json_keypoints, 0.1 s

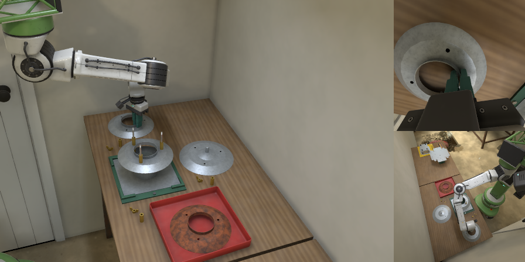R 759 127 24, 0 0 -100, 21 -98 0, 9. Base. Camera 5 -1142 1044, 54 61 -58, 78 -63 6
{"arm": {"points": [759.4, 126.3, 144.4, 756.3, 140.8, 24.5, 762.2, 112.7, 24.4]}, "base": [0.0, 0.0, 0.000]}

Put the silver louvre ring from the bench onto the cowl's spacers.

{"arm": {"points": [759.0, 126.1, 144.7, 757.0, 136.4, 24.8, 761.1, 116.8, 24.7]}, "base": [0.1, 0.0, 0.000]}
